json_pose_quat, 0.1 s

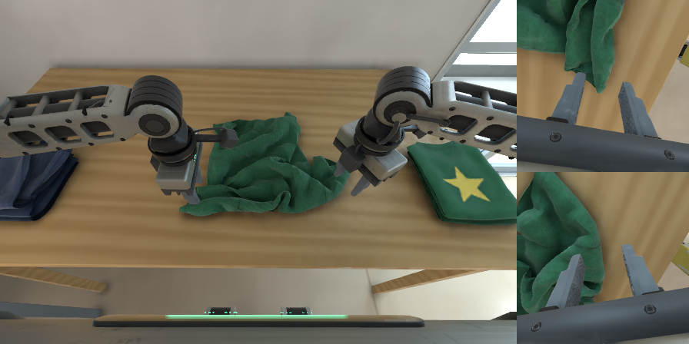R 357 -190 113, 0 0 -100, -88 -48 0, 43. L 337 131 113, 0 0 -100, -100 1 0, 39. Base. Head 0 56. Camera 110 1 508, 56 0 -83, 0 -100 0
{"right": {"position": [0.357, -0.190, 0.113], "rotation": [0.002, 0.859, -0.512, 0.000], "gripper": 0.043}, "left": {"position": [0.337, 0.131, 0.113], "rotation": [0.001, -0.704, 0.710, 0.000], "gripper": 0.039}, "base": [0.000, 0.000, 0.000], "head": [0.001, 0.976]}

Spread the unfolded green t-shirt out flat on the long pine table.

{"right": {"position": [0.362, -0.178, 0.093], "rotation": [0.002, 0.847, -0.531, -0.001], "gripper": 0.042}, "left": {"position": [0.337, 0.084, 0.093], "rotation": [0.001, -0.704, 0.710, -0.001], "gripper": 0.036}}
